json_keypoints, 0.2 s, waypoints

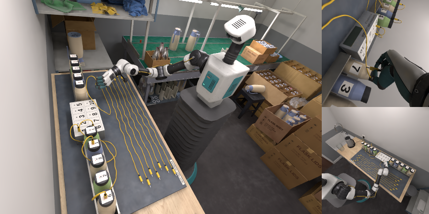R 604 -429 182, 81 -41 -41, 46 89 1, 1, tips 17 35 106, 19 56 107, 7 45 63, -10 43 56, -22 41 51. Base. Camera 863 404 870, -54 -49 -68, -79 57 21
{"arm": {"points": [506.3, -379.4, 231.6, 599.2, -438.2, 182.2, 608.5, -420.0, 182.3], "thumb": [17.1, 35.0, 106.2], "index": [18.6, 56.0, 107.5], "middle": [6.6, 45.0, 62.5], "ring": [-10.0, 42.9, 55.8], "little": [-21.7, 41.5, 51.1]}, "base": [0.0, 0.0, 0.000]}

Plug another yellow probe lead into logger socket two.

{"arm": {"points": [534.6, -334.5, 230.0, 630.8, -387.4, 180.5, 638.8, -369.1, 180.7], "thumb": [17.7, 41.6, 103.4], "index": [19.6, 50.0, 103.9], "middle": [6.6, 44.5, 63.2], "ring": [-9.9, 42.5, 55.8], "little": [-21.1, 40.9, 51.6]}, "base": [0.0, -0.1, 0.000]}
